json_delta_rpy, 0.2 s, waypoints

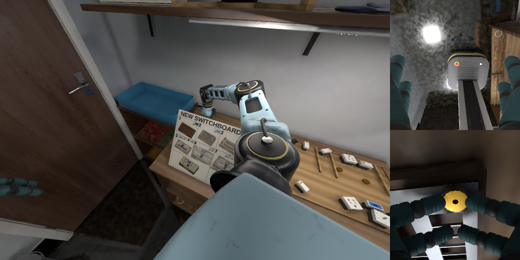R 399 -629 41, -8 0 -100, 4 -100 0, 18, tips 18 -17 108, 19 18 108, -19 10 104, -19 -9 104. L 523 141 271, 0 0 -100, 0 -100 0, 112, tips 19 66 131, 19 -66 131, -19 -66 131, -19 66 131. Base. Head -54 46. Camera 101 -68 624, 40 -57 -72, -81 -58 0

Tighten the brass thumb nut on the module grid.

{"right": {"position": {"x": 8.9, "y": 17.5, "z": 0.2}, "rotation": {"roll": -0.1, "pitch": 0.2, "yaw": -60.1}, "grip": 0.03, "thumb": {"thumb_x": 0.0, "thumb_y": 2.0, "thumb_z": -0.6}, "index": {"index_x": 0.0, "index_y": -3.9, "index_z": -1.6}, "middle": {"middle_x": 0.0, "middle_y": 3.4, "middle_z": 2.9}, "ring": {"ring_x": 0.0, "ring_y": -3.2, "ring_z": 2.7}}, "left": {"position": {"x": -0.3, "y": 0.3, "z": 0.1}}, "base": {"forward": 0.0, "left": 0.1, "turn_left": 0.0}, "head": {"pan": 0.2, "tilt": 0.0}}
